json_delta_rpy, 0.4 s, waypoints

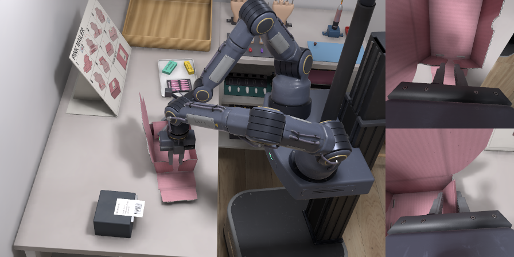R 547 -83 40, 63 1 -78, 0 -100 -2, 29. L 517 93 70, 1 0 -100, -100 1 -1, 21. Base. Camera 705 1253 1393, -14 -69 -71, -99 15 5

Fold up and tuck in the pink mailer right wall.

{"right": {"position": {"x": 0.3, "y": -8.2, "z": -10.0}, "rotation": {"roll": -1.0, "pitch": 0.9, "yaw": -0.9}, "grip": 0.17}, "left": {"position": {"x": -1.9, "y": 0.7, "z": -10.6}, "rotation": {"roll": 0.2, "pitch": 0.8, "yaw": 0.0}, "grip": 0.20}, "base": {"forward": 0.0, "left": -0.1, "turn_left": 0.0}}
